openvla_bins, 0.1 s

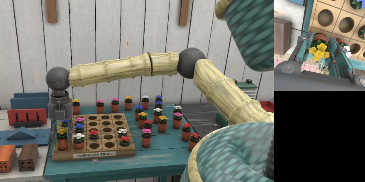R -282 172 993, -5 93 37, 98 -2 18, 38. Base. Camera 1475, 5 -93 -37

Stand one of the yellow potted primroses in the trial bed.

128 133 130 128 128 128 80 128 128 128
